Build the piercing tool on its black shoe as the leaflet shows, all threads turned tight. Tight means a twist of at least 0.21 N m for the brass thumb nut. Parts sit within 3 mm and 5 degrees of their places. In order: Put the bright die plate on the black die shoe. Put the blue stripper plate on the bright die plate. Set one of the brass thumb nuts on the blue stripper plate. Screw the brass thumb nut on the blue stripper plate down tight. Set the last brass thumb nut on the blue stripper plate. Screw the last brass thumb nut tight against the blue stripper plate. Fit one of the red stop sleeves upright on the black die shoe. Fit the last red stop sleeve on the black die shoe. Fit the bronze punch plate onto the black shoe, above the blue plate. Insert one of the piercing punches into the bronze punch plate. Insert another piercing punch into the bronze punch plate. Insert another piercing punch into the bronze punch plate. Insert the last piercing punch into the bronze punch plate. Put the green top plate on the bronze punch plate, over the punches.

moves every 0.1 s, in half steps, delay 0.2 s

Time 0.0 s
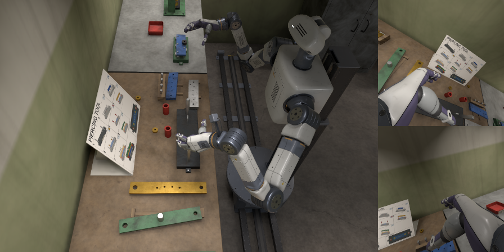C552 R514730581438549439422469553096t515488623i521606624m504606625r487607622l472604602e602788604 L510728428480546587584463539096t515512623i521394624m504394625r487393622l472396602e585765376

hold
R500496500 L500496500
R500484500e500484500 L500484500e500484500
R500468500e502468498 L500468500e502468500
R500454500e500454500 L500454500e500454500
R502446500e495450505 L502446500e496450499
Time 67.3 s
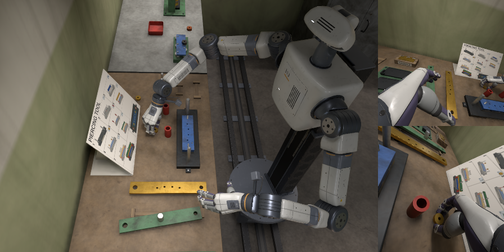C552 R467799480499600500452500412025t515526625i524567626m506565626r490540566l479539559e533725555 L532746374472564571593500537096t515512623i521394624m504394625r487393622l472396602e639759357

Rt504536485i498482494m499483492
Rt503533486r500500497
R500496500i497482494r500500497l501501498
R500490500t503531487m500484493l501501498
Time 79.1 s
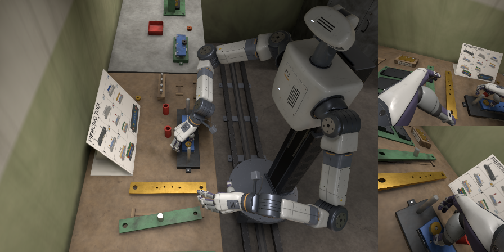C552 R504784445500600501415501448062t509503624i524580625m506580625r490540566l479539560e531732541 L532746375472564571593500537096t515512623i521394624m504394625r487393622l472396602e639759357

R484500487t507516500
R481500492t503518499
R478498499t498519499e495490497
R478498506t496516499
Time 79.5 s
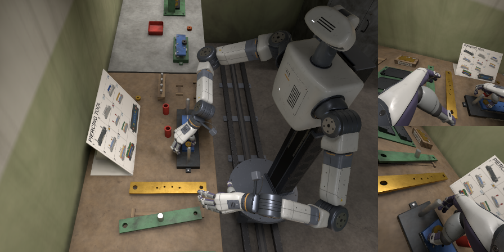C552 R504784443501600501415501448061t522504624i524580625m506580625r490540566l479539560e531732539 L532746374472564571593500537096t515512623i521394624m504394625r487393622l472396602e639759357

R481500512t494510499
R486500518t492505500
R490502518t489500501
R496502518t487495501
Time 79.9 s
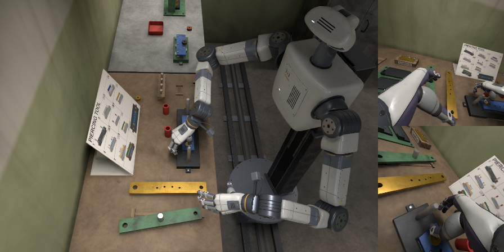C552 R501784443500600500415500448042t526523623i524580625m506580625r490540566l479539560e530731539 L532746374472564572593500537096t515512623i521394624m504394625r487393622l472396602e639759357

R502504519t486490501
R509504516t488486501
R514504513t492483501
R517504506t497481501
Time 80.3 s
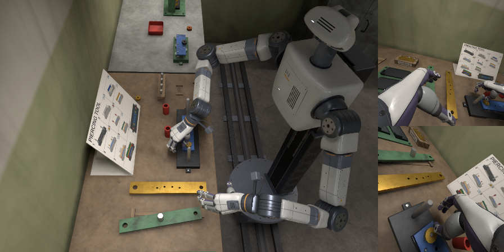C552 R499784445500600500414500448035t515530622i524580625m506580625r490540566l479539560e531730541 L532746374472564572593500537096t515512623i521394624m504394625r487393622l472396602e639759357

R518504500t502483501
R517502495t505487501
R514500491t508492501
R509500488t509498501
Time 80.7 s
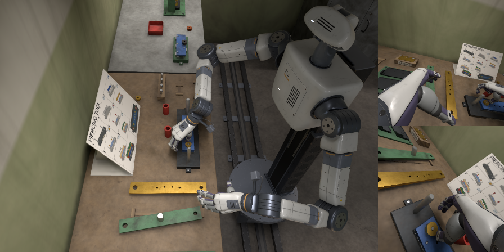C552 R502784447500600501415500448052t505513623i524580625m506580625r490540566l479539560e531731543 L532746375472564571593500537096t515512623i521394624m504394625r487393622l472396602e639759357

R503500486t509503501
R499500485t508507501
R495500485t507510501
R491500486t506513501
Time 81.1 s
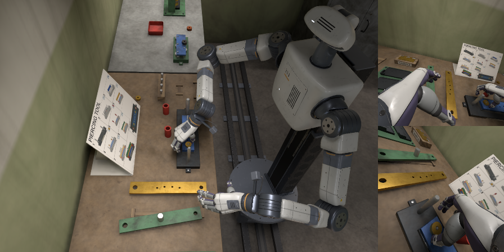C552 R504784445500600501415500448062t511502624i524580625m506580625r490540566l479539560e531732542 L532746375472564571593500537096t515512623i521394624m504394625r487393622l472396602e639759357

R484500489t504516501
R481500494t501518500
R478500499t497518500
R478500508t494517499
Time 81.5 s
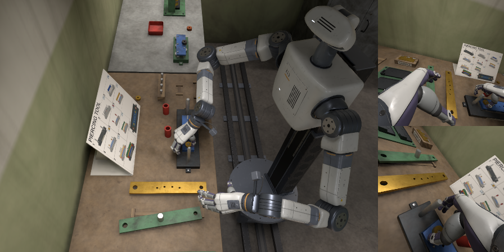C552 R504784443501600501415501448061t521503625i524580625m506580625r490540566l479539560e531732539 L532746374472564571593500537096t515512623i521394624m504394625r487393622l472396602e639759357

R481500512t492512499
R482500519t490510499
R485502521t488504499
R496502522t486497500
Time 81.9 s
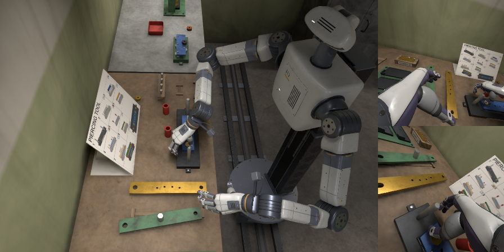C552 R501784442500600500414500448042t526523624i524580625m506580625r490540566l479539560e531732539 L532746374472564572593500537096t515512623i521394624m504394625r487393622l472396602e639759357

R502504519t487491500
R509504514t489487501
R512504511t494484501e500494510
R511502506t499483502
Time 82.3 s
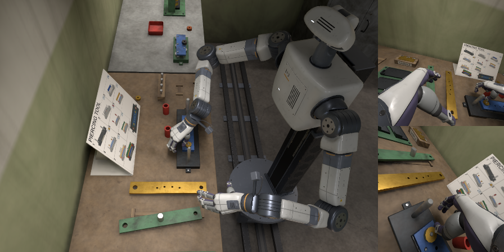C552 R499784446500600500414500448035t513530622i524580625m506580625r490540566l479539560e531731542 L532746374472564572593500537096t515512623i521394624m504394625r487393622l472396602e639759357

Rt503484502
Rt506487501
Rt508493501
Rt509497501
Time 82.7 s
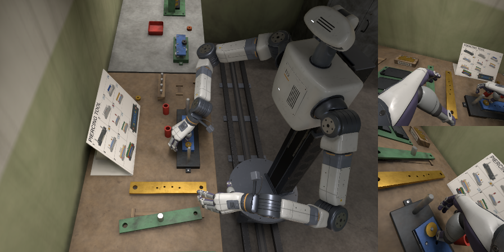C552 R501784447500600501415500448053t506511624i524580625m506580625r490540566l479539560e531730543 L532746375472564571593500537096t515512623i521394624m504394625r487393622l472396602e639759357

R507500497t510500501
R511500496t510503500
R514500493t509506500
R511498488t509508500
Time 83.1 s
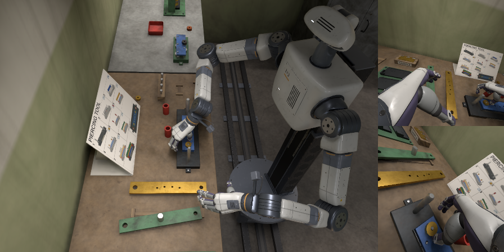C552 R501785447500600501415500448060t510505624i524580625m506580625r490540566l479539560e531730543 L532746375472564571593500537096t515512623i521394624m504394625r487393622l472396602e639759357

R507498485t509509500
R504498482t508511500
R498498481t507514500
R491498482t504515500
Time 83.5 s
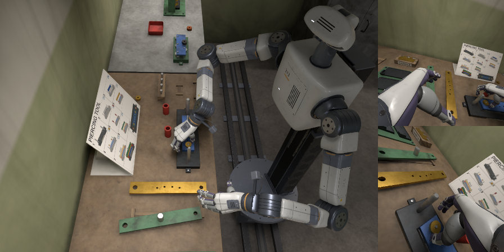C552 R504785446500600501415501448060t516505624i524580625m506580625r490540566l479539560e531731542 L532746375472564571593500537096t515512623i521394624m504394625r487393622l472396602e639759357

R486498487t501516500
R481500492t497516499
R480500498
R479500504t493509499
